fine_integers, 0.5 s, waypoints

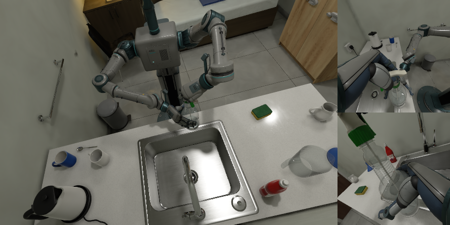R 543 155 147, -18 88 -43, 98 20 -1, 93, tips 15 -20 117, 21 111 115, 4 112 119, -12 113 115, -29 108 94. L 540 138 334, -45 -20 -87, -41 91 0, 11, tips 15 -34 121, 20 -60 122, 3 -61 123, -12 -54 119, -28 -58 108. Camera 1036 147 961, -53 -12 -84, 5 98 -17
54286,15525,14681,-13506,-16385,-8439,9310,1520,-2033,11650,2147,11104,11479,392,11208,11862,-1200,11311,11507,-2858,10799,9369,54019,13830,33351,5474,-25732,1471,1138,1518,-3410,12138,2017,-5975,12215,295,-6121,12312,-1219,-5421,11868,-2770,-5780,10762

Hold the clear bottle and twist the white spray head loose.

54110,16441,14587,-13517,-16370,-8467,9310,1513,-1528,11885,2149,10622,11776,395,10305,12275,-1244,10374,11920,-2862,9929,9998,53962,13824,33442,5481,-25741,1469,58,1891,-7406,9643,1940,-3443,11133,510,-4300,11414,-1149,-5006,11706,-2772,-5773,10774
